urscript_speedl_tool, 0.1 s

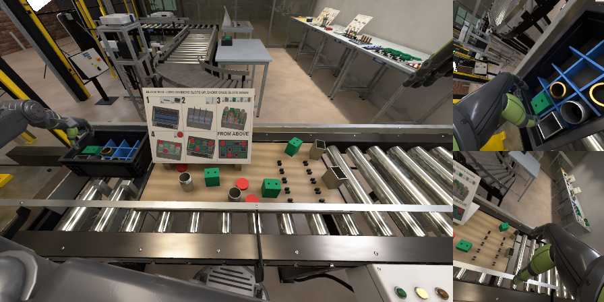R 356 122 245, 0 100 0, 18 0 98, 96, tips 15 -12 123, 21 106 124, 4 106 125, -13 107 122, -28 104 102. L -602 439 472, -22 97 -4, -6 -6 -100, 45, tips 14 -5 124, 15 -88 125, 6 -43 70, -10 -40 61, -22 -40 55. Base. Head 10 47. Camera 558, 0 73 68, 100 0 0

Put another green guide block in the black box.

speedl(in_tool([0.000, 0.000, 0.000, 0.00, 0.00, 0.00]), a=5) # right
rq_move(0) # right
set_thumb([0.000, 0.000, 0.000]) # right
set_index([0.000, 0.000, 0.000]) # right
set_middle([0.000, 0.000, 0.000]) # right
set_ring([0.000, 0.000, 0.000]) # right
set_little([0.000, 0.000, 0.000]) # right
speedl(in_tool([0.193, 0.063, -0.066, -0.17, 0.03, 0.55]), a=5) # left
rq_move(130) # left
set_thumb([0.000, 0.000, 0.000]) # left
set_index([0.000, 0.000, 0.000]) # left
set_middle([0.000, -0.004, 0.010]) # left
set_ring([0.000, 0.000, 0.000]) # left
set_little([0.006, 0.022, 0.028]) # left
set_base([0.000, 0.000, 0.00])
set_head([0.00, 0.00])
